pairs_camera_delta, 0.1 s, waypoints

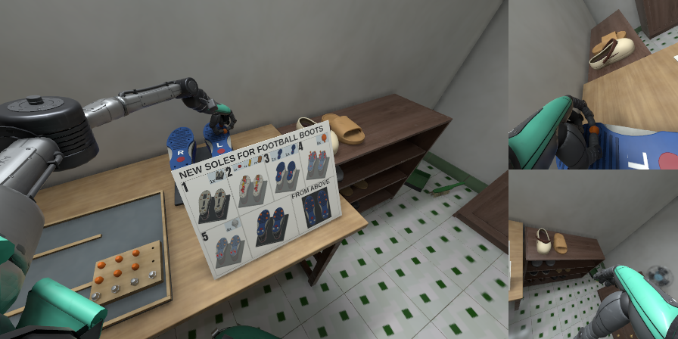R 463 -156 139, 3 71 70, 34 -67 66, 96, tips 15 -12 123, 21 106 124, 4 106 125, -13 107 122, -28 104 102. L -111 -140 743, 3 71 70, -69 52 -50, 4, tips 17 -33 106, 21 -59 108, 7 -45 63, -10 -43 57, -22 -41 52. Base. Head 20 39. Camera 556, -4 -71 -70

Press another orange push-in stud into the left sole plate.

R: position x=+0 y=+0 z=-1 rotation rx=+0.1 ry=+0.1 rz=+0.0 | L: position x=+0 y=+3 z=+3 grip=-4 thumb thumb_x=+2 thumb_y=-20 thumb_z=-11 index index_x=+2 index_y=+20 index_z=-14 middle middle_x=+0 middle_y=+0 middle_z=+0 ring ring_x=+0 ring_y=+0 ring_z=+0 little little_x=+0 little_y=+0 little_z=+0 | base forward=+0 left=+0 turn_left=+0.0 | head pan=-0.3 tilt=-0.3
